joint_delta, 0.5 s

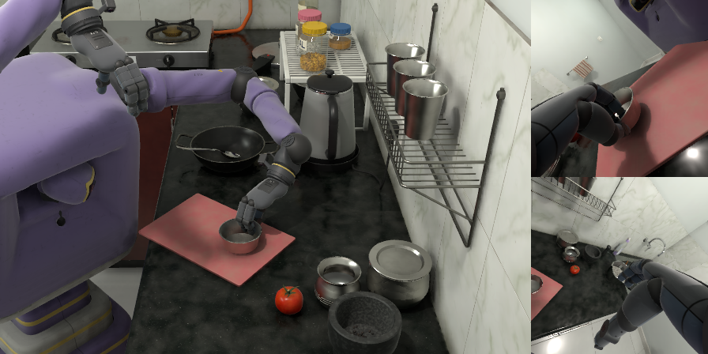R joints 141 0 -66 81 -91 114 -98, 411 46 428, 0 0 -100, 100 0 0, 83, tips 17 -11 104, 26 92 107, 7 92 107. L joints 64 77 -62 104 132 -60 -77, 454 312 33, 4 -29 -96, -10 95 -29, 2, tips 16 -30 105, 26 -47 106, 7 -47 106. Torso joints 232. Camera 1279 -499 896, -59 61 -53, 72 69 0

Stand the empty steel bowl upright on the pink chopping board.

L500500499500500500499532t500515500i500482500m500482500
